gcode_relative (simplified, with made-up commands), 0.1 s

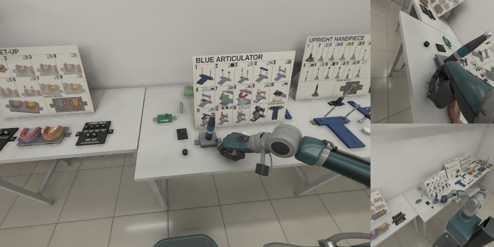R 393 -200 1, 5 5 -100, 64 77 7, 0, tips 18 40 106, 20 50 107, 6 45 65, -11 42 57, -22 41 52. Base. Head -6 49. Camera 129 -12 519, 65 -6 -75, -10 -100 0

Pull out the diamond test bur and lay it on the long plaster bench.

G91 G1 X0.1 Y0.0 Z-1.3 A0.2 B0.1 C0.0 S0.0
